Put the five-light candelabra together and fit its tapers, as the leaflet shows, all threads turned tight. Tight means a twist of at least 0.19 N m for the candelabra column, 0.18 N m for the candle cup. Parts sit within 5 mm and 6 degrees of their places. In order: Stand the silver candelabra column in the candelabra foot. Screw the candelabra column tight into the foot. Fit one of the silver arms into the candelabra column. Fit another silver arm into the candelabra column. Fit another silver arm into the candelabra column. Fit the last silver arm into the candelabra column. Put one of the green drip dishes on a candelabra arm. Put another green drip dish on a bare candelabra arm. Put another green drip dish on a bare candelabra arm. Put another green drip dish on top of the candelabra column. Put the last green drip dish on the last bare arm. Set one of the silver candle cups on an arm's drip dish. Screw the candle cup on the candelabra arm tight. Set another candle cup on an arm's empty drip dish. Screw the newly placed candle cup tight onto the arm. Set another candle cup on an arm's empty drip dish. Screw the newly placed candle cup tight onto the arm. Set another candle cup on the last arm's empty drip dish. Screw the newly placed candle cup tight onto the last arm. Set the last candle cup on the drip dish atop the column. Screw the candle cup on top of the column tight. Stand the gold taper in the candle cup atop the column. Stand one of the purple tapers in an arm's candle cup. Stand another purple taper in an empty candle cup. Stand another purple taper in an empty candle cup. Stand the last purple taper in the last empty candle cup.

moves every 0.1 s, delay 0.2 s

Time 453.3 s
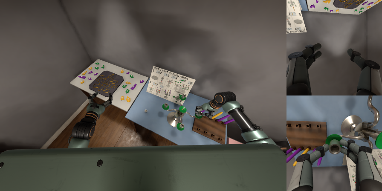C557 R608673318496600501402496519030t500476645i512523646m488523646e618606238 L437629331506525597402483510068t500543646i512459647m488458647e424620195

R499499499502446499500
R499499499502446500500
R500499499502447500500
R500499499502446499500
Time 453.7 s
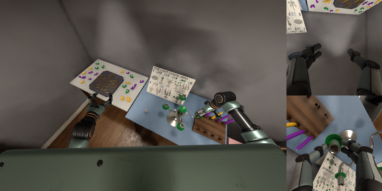C557 R608672318496600501412497453033t500474646i512524646m488525647e618606238 L437629331506525597402483510068t500543646i512459647m488458647e424620195

R499499499503446499500
R499499499502451500500
R499499499501468500500
hold
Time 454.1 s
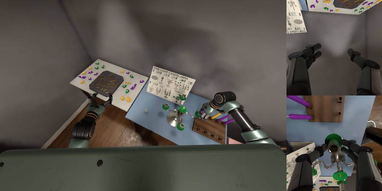C557 R608672317496600501470500405033t500474646i512524646m488525647e618606238 L437629331506525597402483510068t500543646i512459647m488458647e424620195

hold
hold
R500499500t500505500i500495500m500495500
hold
Rt500505500m500495500
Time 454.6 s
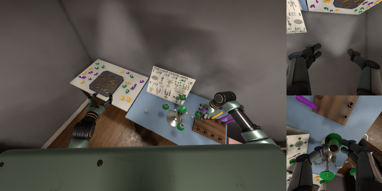C557 R608672317496600501498501400033t500474646i512524646m488525647e618606238 L437629331506525597402483510068t500543646i512459647m488458647e424620195

R499499499500502500500t500501500i500495500m500495500
R499499499500507500500t500504498i500499499m500498499
R499499499500514500500t500507497i500496498m500496498
R500499499499531500500t500509497i500495498m500495498
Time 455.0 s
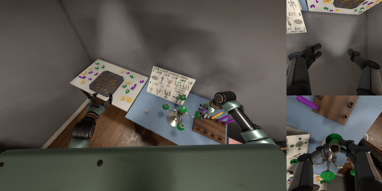C557 R608672318496600501495501400024t500478646i512519647m488519647e618606238 L437629331506525597402483510068t500543646i512459647m488458647e424620195

R500499499498547500500
R500499499498555500500t500508498
R499499499498556501500i500494498m500494498
R499499499498557501500i500493498
